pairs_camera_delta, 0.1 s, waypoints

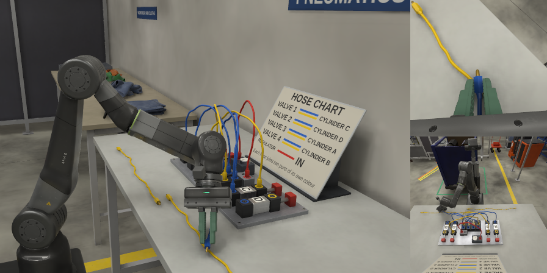R 6 243 957, -1 96 -28, -99 3 17, 12. Base. Camera 551, 2 -95 -30

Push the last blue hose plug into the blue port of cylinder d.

position x=+18 y=-40 z=+13 rotation rx=+16.6 ry=-0.3 rz=-0.9 grip=-12 | base forward=+0 left=+0 turn_left=+0.0
